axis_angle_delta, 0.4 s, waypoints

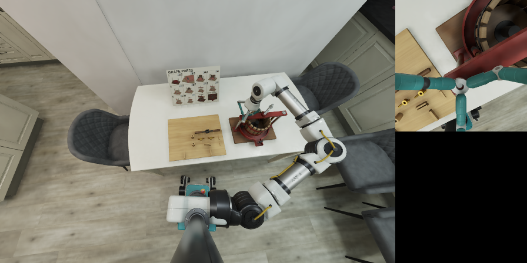R 572 -292 986, 0 1 -100, -79 -61 -1, 17, tips 0 -15 166, 14 7 167, -13 7 167. Base. Camera 127 -7 1772, 39 2 -92, 4 -100 -1

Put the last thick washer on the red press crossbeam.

position: 0.0 0.0 -1.0; gripper: 0.2; thumb: 0.0 0.2 -0.1; index: -0.2 -0.1 -0.1; middle: 0.1 -0.2 -0.1
base: 0.0 0.0 0.0
